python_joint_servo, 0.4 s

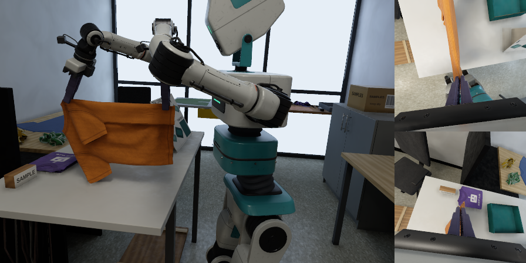R joints 113 1 -100 40 -96 92 50, 680 -123 324, 42 -28 -87, -27 -95 17, 4. L joints 110 15 -72 100 -63 98 77, 327 -22 319, -5 -17 -98, -27 -95 18, 4. Torso joints 397. Base. Camera 377 981 480, -16 -96 -24, -99 15 4
right.servo_j([1.975, 0.009, -1.742, 0.698, -1.682, 1.606, 0.871])
right.gripper.move(0.004)
left.servo_j([1.925, 0.267, -1.257, 1.750, -1.092, 1.715, 1.336])
left.gripper.move(0.004)
torso.move(0.397)
base.move(0.000, 0.000, 0.000)

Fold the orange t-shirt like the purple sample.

right.servo_j([1.956, 0.132, -1.758, 0.894, -1.699, 1.586, 0.947])
right.gripper.move(0.000)
left.servo_j([1.890, 0.221, -1.290, 1.778, -1.141, 1.641, 1.379])
left.gripper.move(0.000)
